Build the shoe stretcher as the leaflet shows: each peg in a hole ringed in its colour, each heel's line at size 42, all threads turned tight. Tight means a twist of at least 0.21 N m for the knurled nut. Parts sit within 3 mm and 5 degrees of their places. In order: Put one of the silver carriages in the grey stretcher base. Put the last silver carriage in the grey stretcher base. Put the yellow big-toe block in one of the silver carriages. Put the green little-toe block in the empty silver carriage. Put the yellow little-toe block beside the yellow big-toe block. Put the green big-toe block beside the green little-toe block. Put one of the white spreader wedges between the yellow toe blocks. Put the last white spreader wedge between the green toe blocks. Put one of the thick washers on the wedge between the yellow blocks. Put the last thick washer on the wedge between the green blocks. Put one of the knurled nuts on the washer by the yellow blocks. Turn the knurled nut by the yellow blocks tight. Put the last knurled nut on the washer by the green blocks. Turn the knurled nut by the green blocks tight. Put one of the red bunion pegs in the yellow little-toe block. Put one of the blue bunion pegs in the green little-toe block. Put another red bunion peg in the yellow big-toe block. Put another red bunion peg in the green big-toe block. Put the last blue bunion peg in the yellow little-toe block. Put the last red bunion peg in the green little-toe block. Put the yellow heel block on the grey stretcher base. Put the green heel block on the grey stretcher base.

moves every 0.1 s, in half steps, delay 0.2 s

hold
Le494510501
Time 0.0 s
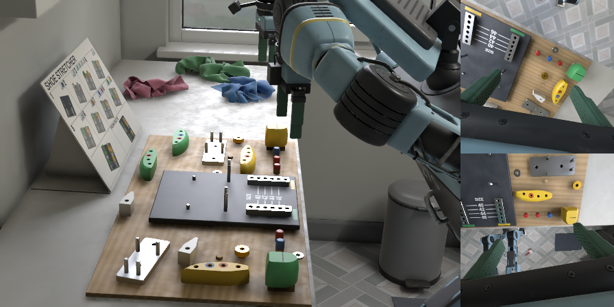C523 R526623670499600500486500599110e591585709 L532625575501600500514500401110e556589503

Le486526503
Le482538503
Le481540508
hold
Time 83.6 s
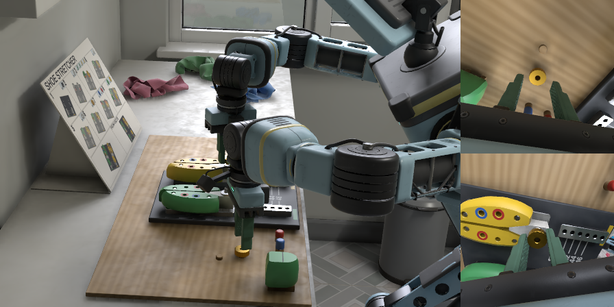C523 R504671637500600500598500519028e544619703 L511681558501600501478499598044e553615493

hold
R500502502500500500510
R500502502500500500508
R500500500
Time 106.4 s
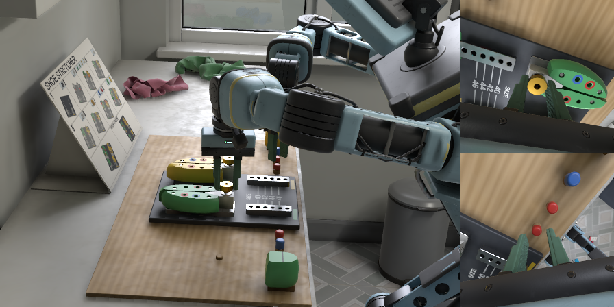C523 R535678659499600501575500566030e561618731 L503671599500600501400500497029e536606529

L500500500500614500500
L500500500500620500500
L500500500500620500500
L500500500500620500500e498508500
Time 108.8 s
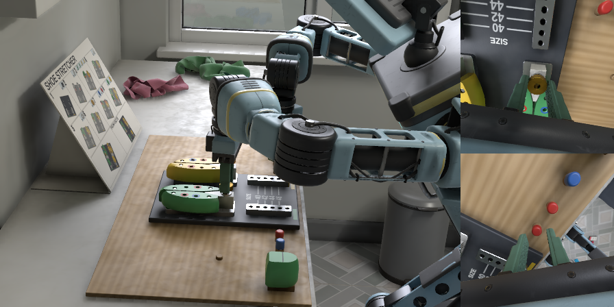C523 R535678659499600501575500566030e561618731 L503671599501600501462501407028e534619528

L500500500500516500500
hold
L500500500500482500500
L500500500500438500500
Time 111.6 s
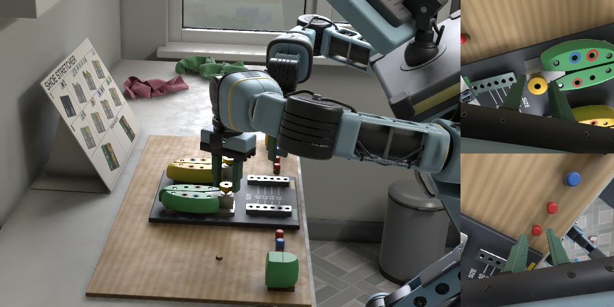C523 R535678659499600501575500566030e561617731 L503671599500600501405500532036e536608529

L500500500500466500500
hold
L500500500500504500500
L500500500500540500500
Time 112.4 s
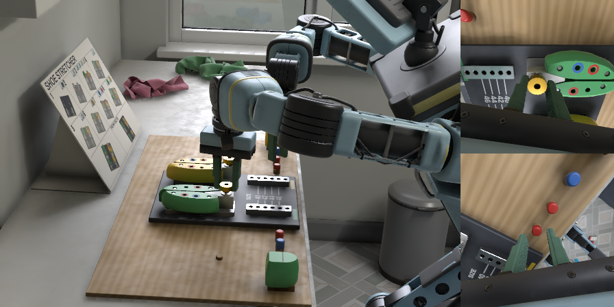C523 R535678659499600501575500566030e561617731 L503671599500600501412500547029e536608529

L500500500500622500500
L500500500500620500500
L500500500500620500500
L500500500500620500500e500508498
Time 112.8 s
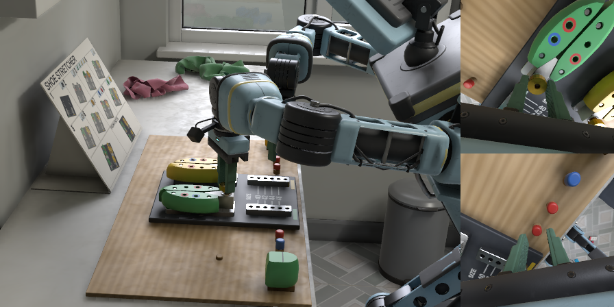C523 R535678659499600501575500566030e561617731 L503671599500600501471499596029e535611528

L500500500500620500500
L500500500500620500500
L500500498500620500500
L500500498500620500500e500504498
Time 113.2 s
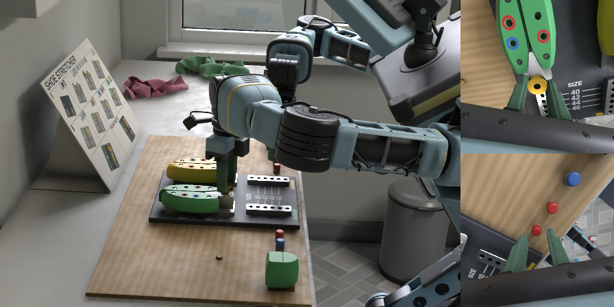C523 R535678659499600501575500566030e561618731 L503671599501600501566499575029e535614528

L500500498500622502500
L500500500500618502500
L500500500500616500500
L500500498500616500500
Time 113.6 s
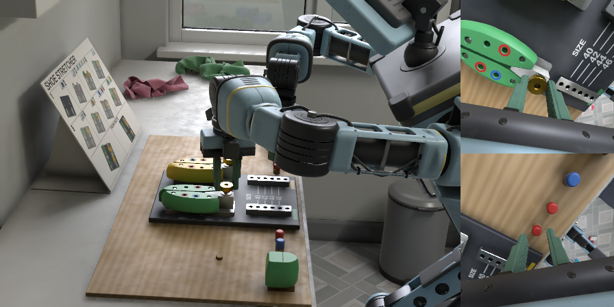C523 R535678659499600501575500566030e561618731 L503672599500600501600500508029e535615528

L500500498500616502500
L500500498500614502500e500504498
L500500500500614502500
L500500500500614500500
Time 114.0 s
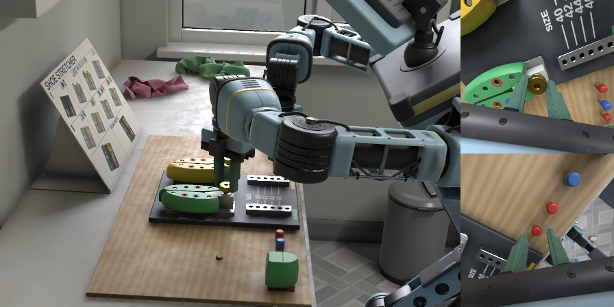C523 R535678659499600501575500566030e561618731 L503672599500600501563500423029e534618528

L500500500500614500500e500502500
L500500500500614500500
L500500500500614500500
L500500500500598500500
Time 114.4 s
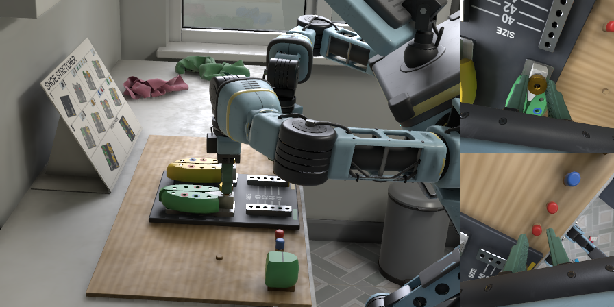C523 R535678659499600501575500566030e561618731 L503672599500600501494501400029e534619528

L500500500500554500500
hold
hold
L500500500500500500510
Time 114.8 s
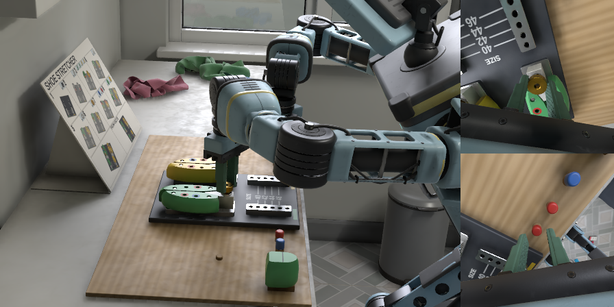C523 R535678659499600501575500566030e561618731 L503672599500600501442501419029e534620528

L500500500500500500508
hold
hold
L500500500500496500500
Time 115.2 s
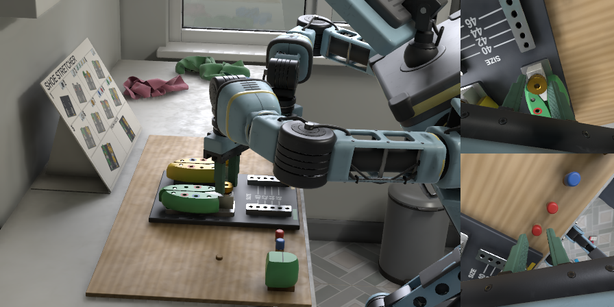C523 R535678659499600501575500566030e561618731 L503672599500600501442501419037e534620528

L500500500500462500500
L500500500500416500500e502494498
L500500500500392500500
L500500500500388500500
L500502500500384500500e502492498
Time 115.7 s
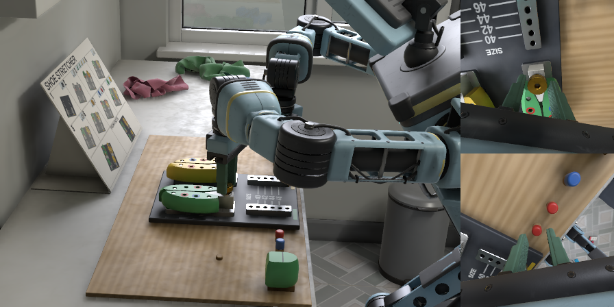C523 R535678659499600501575500566030e561617731 L503672599500600501479501402037e534619528

L500500500500384500500
L500500500500386500500
L500498500500386500500
L500500500500386500500e502486500
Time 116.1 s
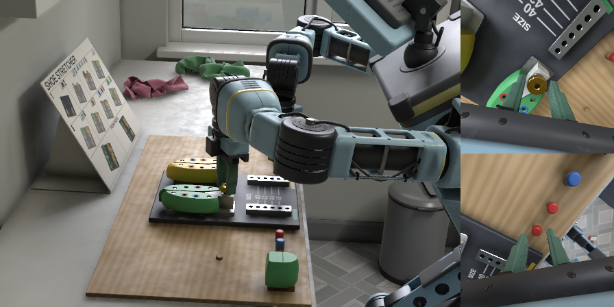C523 R535678659500600501575500566030e561618731 L503672599500600500551500414037e534618528

L500500500500386500500
L500500500500386500500
L500500500500384500500
L500500500500382500500
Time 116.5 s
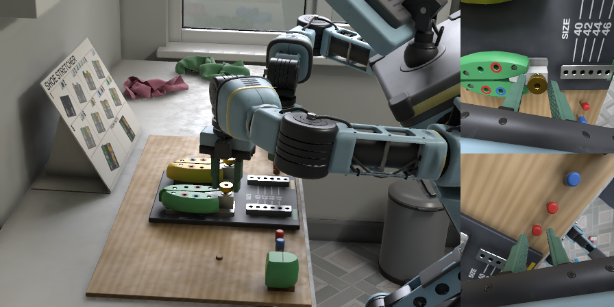C523 R535678659499600501575500566030e561618731 L503672599500600500600500492037e534616528

L500500500500380500500e500490500
L500500500500378500500
L500500500500380500500
L500502500500380500500e502486502
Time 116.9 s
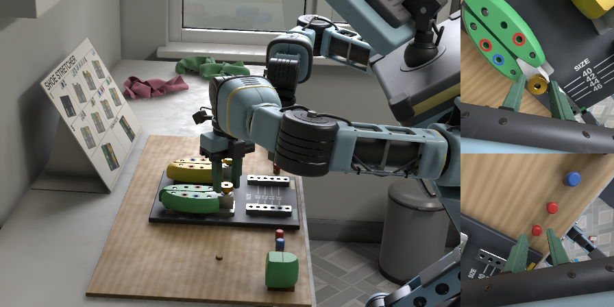C523 R535678659499600501575500566030e561617731 L503672599501600500569499572037e535614528

L500500500500380500500
L500498500500380500500
L500500500500380500500
L500500500500380500500e503482504
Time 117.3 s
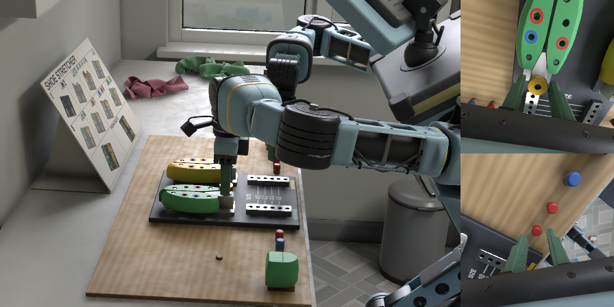C523 R535678659499600501575500566030e561618731 L503672599500600501487499599037e535612528

L500500500500380500500
L500498500500378500500
L502500500500380498500
L500500500500400498464
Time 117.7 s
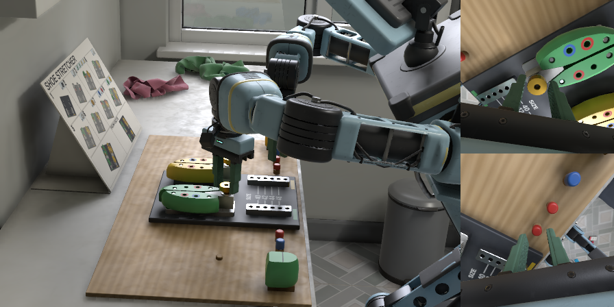C523 R535678659499600501575500566030e561618731 L503672599500600501420500560037e536609529

L500500500500444500500
hold
hold
L500500500500520500500
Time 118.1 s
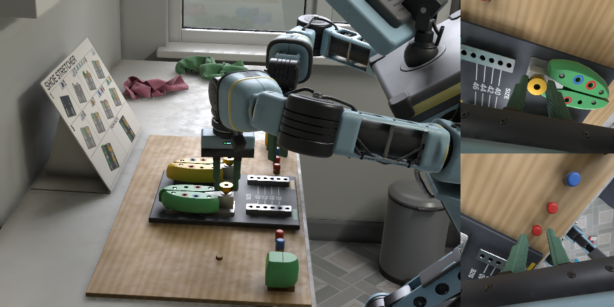C523 R535678659499600501575500566030e561618731 L503672599500600501400500495029e536607529

L500500500500566500500
L500500500500604500500e498508500
L500500500500618500500
L500500500500620500500
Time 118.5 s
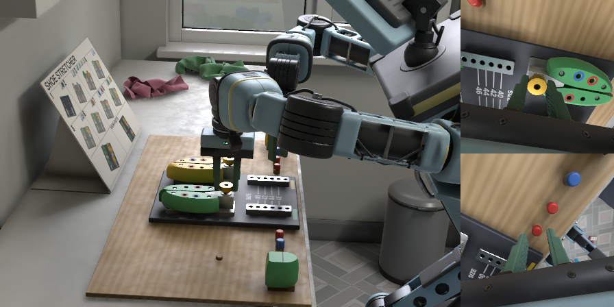C523 R535678659499600501575500566030e561618731 L503672599501600501401500517029e536608529

L502500500500620500500
L502500500500620500500
L502500500500620500500e499510496
L502500500500622500500
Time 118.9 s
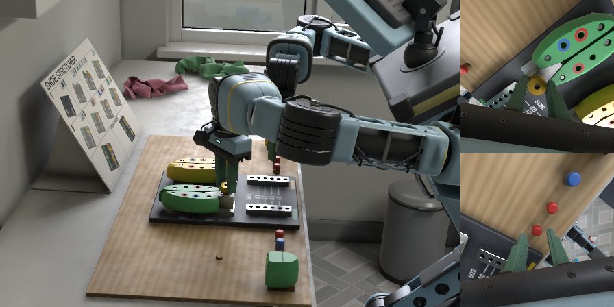C523 R535678659499600501575500566030e561618731 L503672599501600500460500592029e535612528

L502500500500622500500
L502500500500620500500
L502500498500620500500e500504500
L502500498500620500500
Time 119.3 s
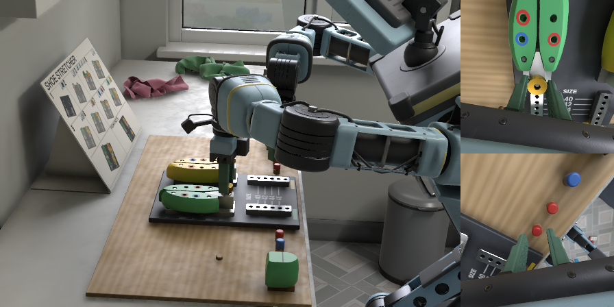C523 R535678659500600501575500566030e561618731 L503672599500600500547500588029e535614528

L502500498500622500500
L502500498500620500500
L500500498500616500500
L500500498500616500500
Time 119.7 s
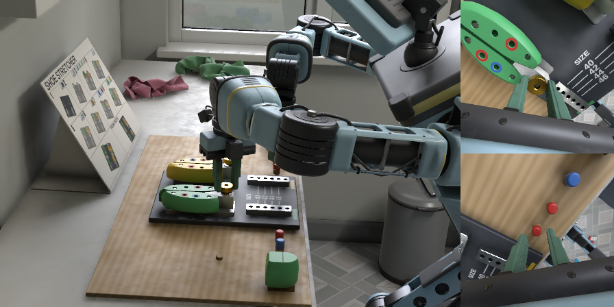C523 R535678659500600501575500566030e561618731 L503672599500600500598500518029e534616528

L500500498500614500500e501502496
L500500498500612500500
L500500498500614500500
L500500498500614500500
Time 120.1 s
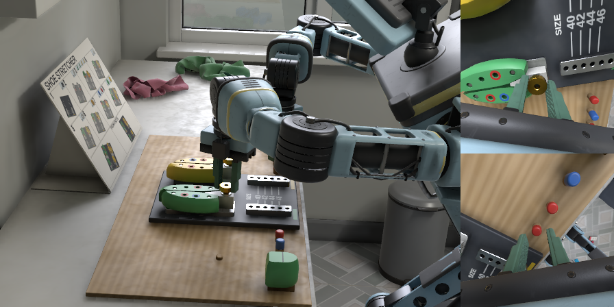C523 R535678659499600501575500566030e561618731 L503672599500600501584500446029e534617528

L500500498500616500500
L500500498500616500500
L500500500500616500500e500500500
L500500500500614500500
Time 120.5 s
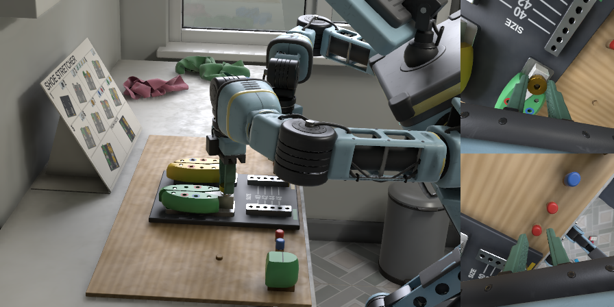C523 R535678659499600501575500566030e561618731 L503672599500600501505501400029e534620528

L500500500500580500500
hold
L500500500500508500500
hold
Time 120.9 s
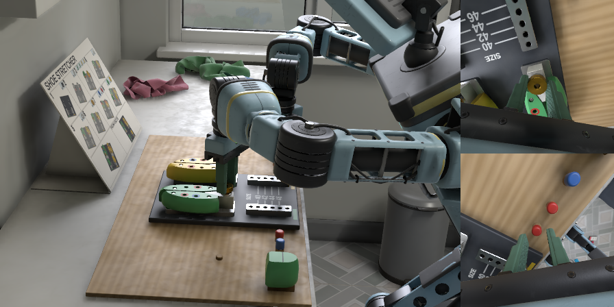C523 R535678659499600501575500566030e561618731 L503672599500600501445501417029e534620528

hold
R498510500 L500500498500528500500
R498520500 L500500498500554500500
R500526498 L500500500500566500500
R500524498 L500500500500560500500
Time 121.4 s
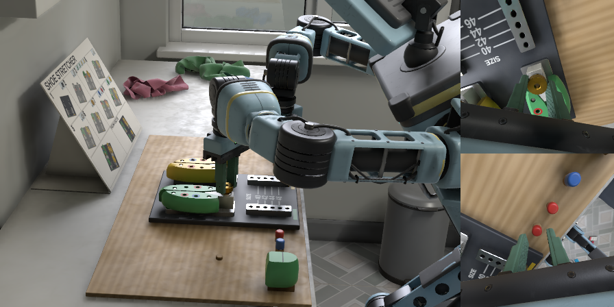C523 R534679659499600501575500566030e561619731 L503672599501600501432501426030e534620528

R500518500 L500500500500538500500
R500514500
R500508500
hold
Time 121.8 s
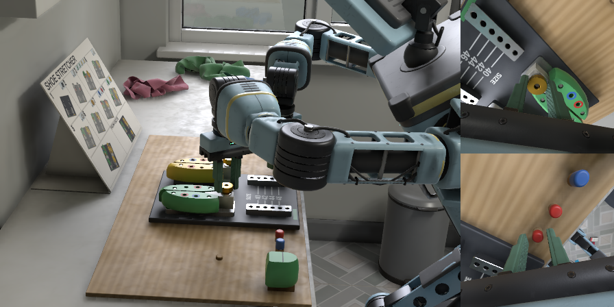C523 R534684659499600501575500566030e560621730 L503672599501600501412501453029e534621528

hold
R500500500500500500470 L500500500500500500510
hold
hold
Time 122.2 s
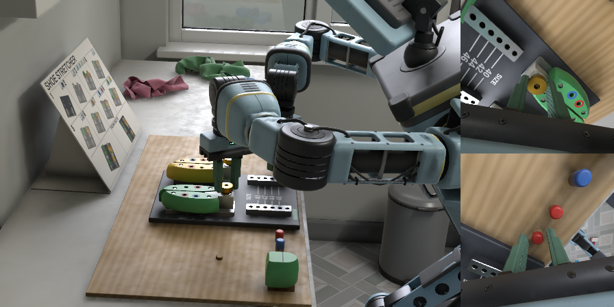C523 R534685659500600501575500566029e560621730 L503672599501600501412501453029e534621528

hold
R500498500 L500496500
R500486500 L500472500
R500474500 L503450495
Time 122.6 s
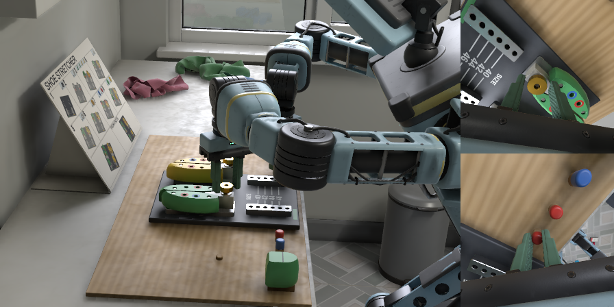C523 R534685659500600501575500566016e560621730 L503672599501600501412501453039e534621528

R496464499500498500500e502476498 L524458469500494502500e513474463
R487458494500494500500 L547484438500488500492e525488428
R460454485500480500500 L559506417500484500500e534498412
R432454477500466500500 L564522412500482498500
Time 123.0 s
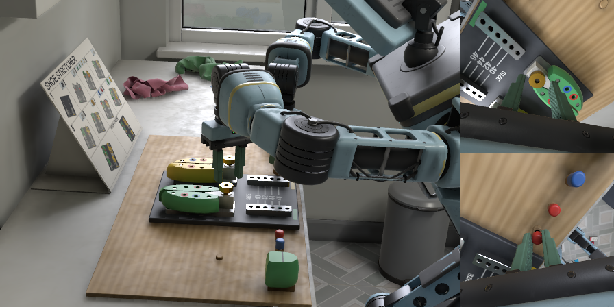C523 R534679659499600500575500567016e560617730 L506664595500600501413500451038e537616520

R410458469500456500500 L566530412500482498500
R397462463500450500500 L565534414500484498500
R391468462500446500500 L560534419500484500500
R390474460500446502500e458492423 L552532431500486500500
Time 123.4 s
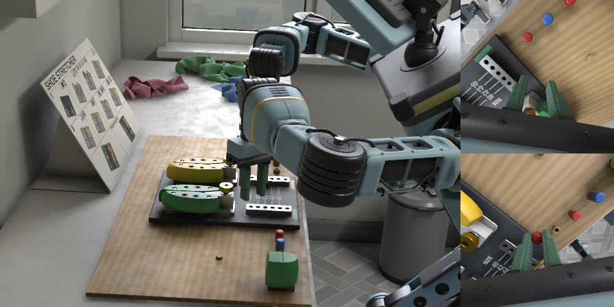C523 R521670654500600500558500581016e555615723 L518668578500600501419500441031e544618505

R399486463500450502500e465494423 L537532452500490498500
R408496469500456502500e469502427 L523528471500494498500
R433514481500468502500 L511518486
R461524487500480502500
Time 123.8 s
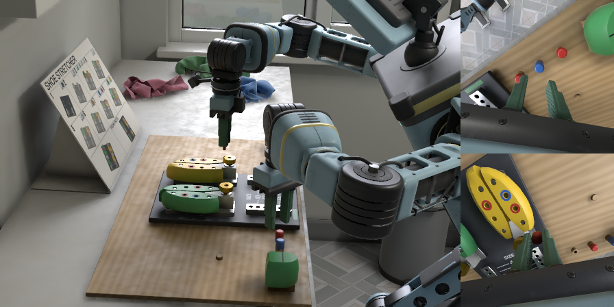C523 R499664646500600500523500597016e546613707 L529675564500600501425500434031e555622490

R485520495
R496508499
hold
hold
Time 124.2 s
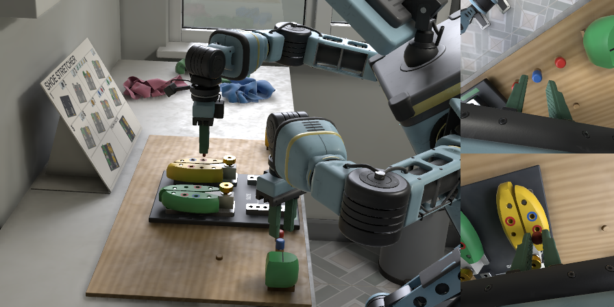C523 R489668643500600500507500600016e542616698 L530677562500600501426501433031e556624488

R498504500 L500512500
R498510500 L500524500
R500514500 L500530500
R500514500 L500528500
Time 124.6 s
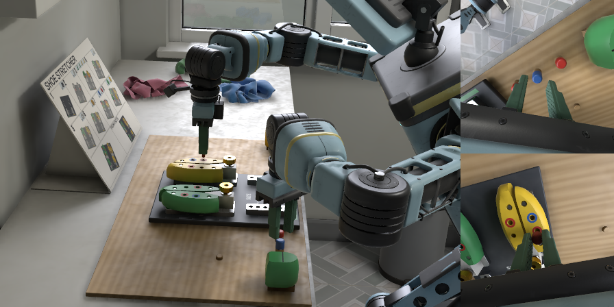C523 R489669643500600500507500600016e542617698 L530679562500600501426501433031e556625489

R500514500 L500524500
R500516500 L500516502
R500516500 L500510500
R500512500
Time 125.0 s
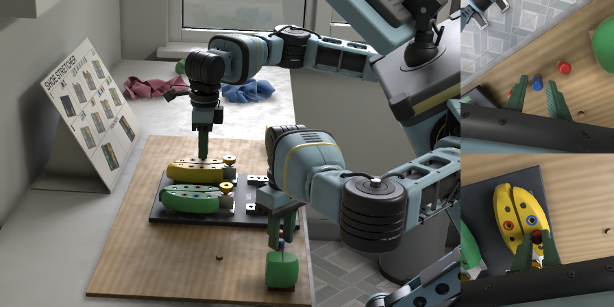C523 R489672643500600500507500600016e542618698 L530685562500600501426501433031e556627489

hold
hold
R500504500500500500510 L500498500500500500470
hold
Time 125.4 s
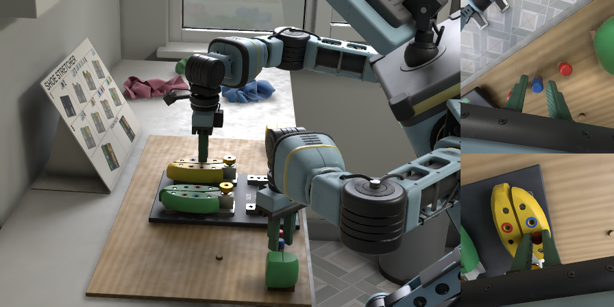C523 R489673643500600500507500600016e542619698 L530685562500600501426501433031e556628489

L500500500
hold
R500484502 L500494500
R502454502 L500480500
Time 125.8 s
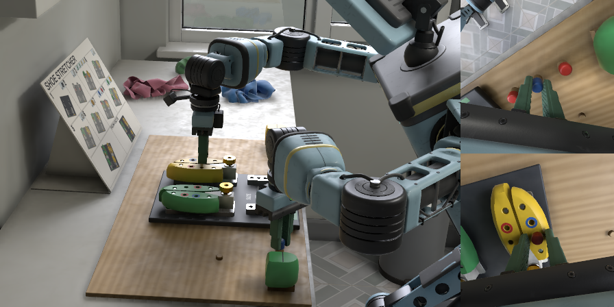C523 R489673643500600500507500600026e542619698 L530685562500600501426501433016e556627489

R525448515500500500504e513468526 L496468503500498500500e495480507
R565474538e526480570 L489462508500494500500e490474512
R595502557e542496600 L470460524500484500500
R604518565e551506604 L443462544500470500500
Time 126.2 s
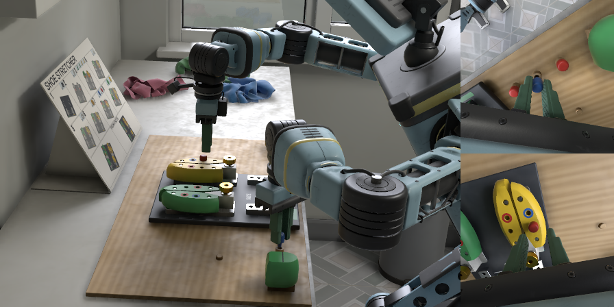C523 R495666647499600501507500600030e545615705 L529679562500600501427501431016e556624489

R606524565e556512599 L422466558500460500500
R604528561e558512588 L411468566500454500500
R601528558e563512581 L406470569498452500500
R594530555e563514571 L404474570498450502500
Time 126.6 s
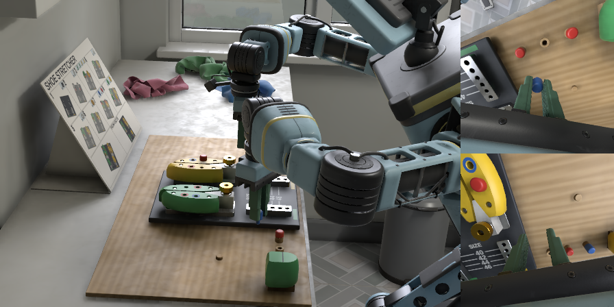C523 R517670660499600500507500600030e557616726 L514671574501600501449501414016e545620503

R576532544 L406480569500452502500
R553530530 L411486564500454502500
R532522516 L427496553500462502500
R512512508 L448510537500474502500
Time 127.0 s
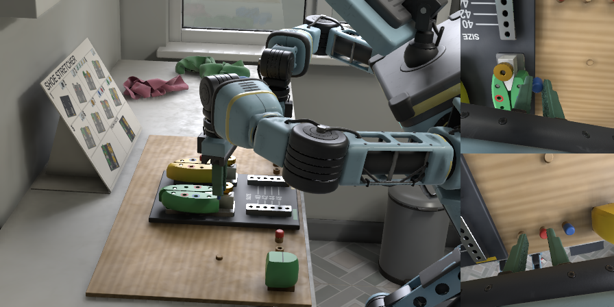C523 R534677669499600500507500600030e568620738 L494666589501600500482501402016e535617524

R502502502 L469514518500486502500
L487510507500494502500
L498502500
hold
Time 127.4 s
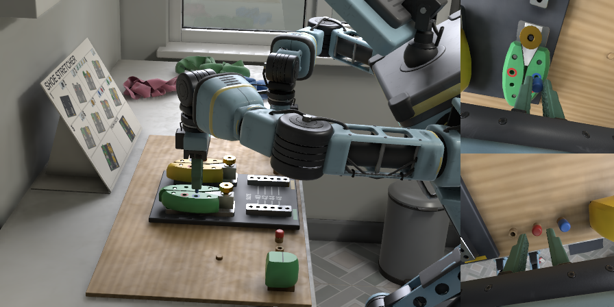C523 R535678671500600501507500600030e569620739 L487668594501600501495501400016e533618532

hold
R500512500 L500504500
R500522500 L498510500
R500526500 L498514500
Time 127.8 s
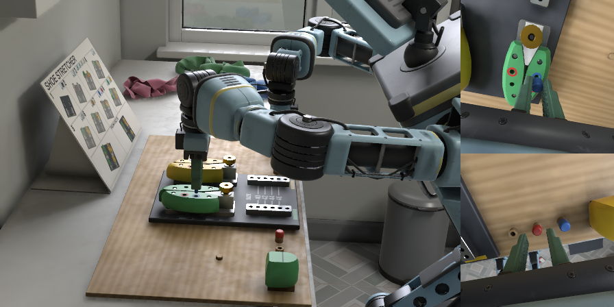C523 R535679670500600501507499600030e569621739 L487668594500600501495501400016e533618532

R500522500 L500514500
R500518500 L500514500
R500514500 L500516500
R500508500 L500514500
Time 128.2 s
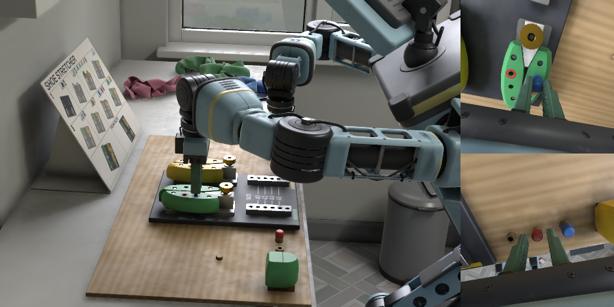C523 R535684671500600501507499600030e569623739 L487671594500600501495501400016e533620532

L500512500
R500500500 L500506500
hold
hold
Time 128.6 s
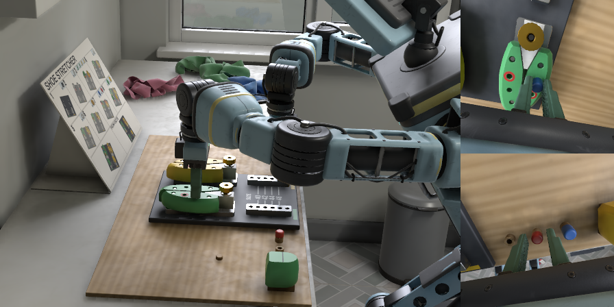C523 R535685670500600501507499600030e569624739 L487673594500600501495501400016e533621532

hold
R500500500500500500470 L500504500500500500510
hold
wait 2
R500498500 L502496500
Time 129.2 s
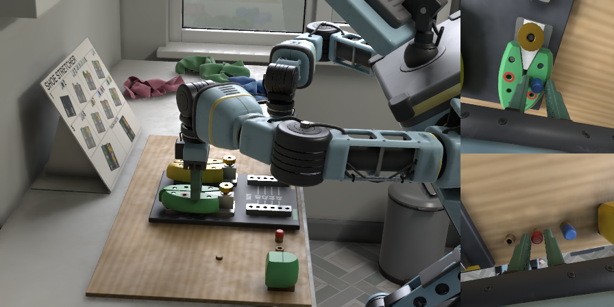C523 R535685671500600501507499600016e569624739 L487674594500600500495500400026e533621532

R500488500 L500472500
R498474500 L505448495500500500504
R493462497 L531456470
R486456489 L559482437
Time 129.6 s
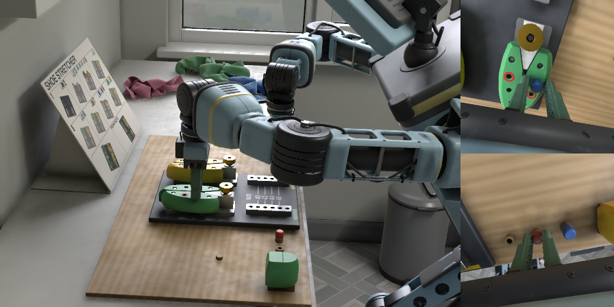C523 R535684670500600501507499600016e569623739 L487672594500600501495501400026e533620532

R461454469e467470468 L574502420e536496395
R434456452 L580514417e543500398
R415462441 L582522417
R408468435 L582524417
